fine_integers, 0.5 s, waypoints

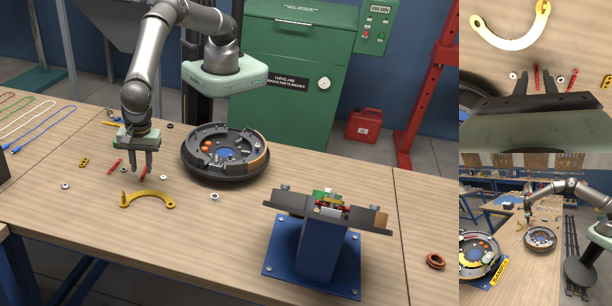R 442 -547 846, 0 0 -100, -61 -79 0, 31. Base. Camera 1275 -892 1507, -65 51 -56, 58 81 7
44205,-54666,84613,-29663,10197,-7,3119,0,0,0

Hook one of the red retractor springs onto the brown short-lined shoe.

44189,-54831,81299,-29696,10197,-22,3119,11,10,3
